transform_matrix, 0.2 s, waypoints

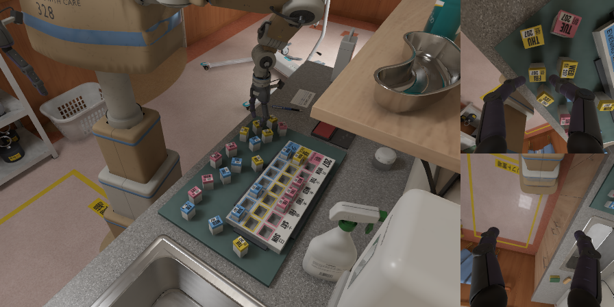R 284 -12 1274, 0 0 -100, 0 100 0, 126, tips 0 -74 146, 0 74 147. L -156 460 987, 0 0 -100, 70 71 0, 39, tips 0 28 146, 0 -28 147. Base. Camera 671 660 1640, -67 -25 -70, -35 94 1
right matrix: -1.000 0.000 -0.002 0.284 0.000 1.000 -0.002 -0.012 0.002 -0.002 -1.000 1.274; gripper: 0.126; thumb: 0.000 -0.074 0.146; index: 0.000 0.074 0.147
left matrix: -0.710 0.704 -0.001 -0.156 0.704 0.710 0.001 0.460 0.001 0.000 -1.000 0.987; gripper: 0.039; thumb: 0.000 0.028 0.146; index: 0.000 -0.028 0.147
base: 0.000 0.000 0.000

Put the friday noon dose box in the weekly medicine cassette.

right matrix: -1.000 0.000 -0.001 0.284 0.000 1.000 -0.003 -0.012 0.001 -0.003 -1.000 1.274
left matrix: -0.710 0.704 0.000 -0.156 0.704 0.710 0.001 0.461 0.001 0.001 -1.000 0.971; gripper: 0.029; thumb: 0.000 0.023 0.146; index: 0.000 -0.023 0.147
